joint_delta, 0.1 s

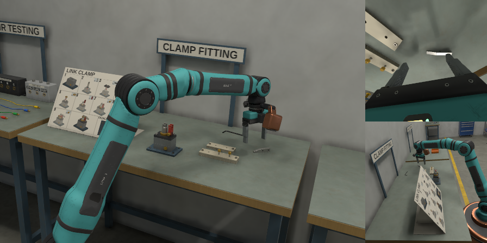R joints 33 21 76 -6 83 91, 729 -462 929, -6 -9 -99, 83 -55 0, 96. Camera -683 -714 1482, 87 36 -34, 40 -91 5

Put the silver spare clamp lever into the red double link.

R519534460546506580500
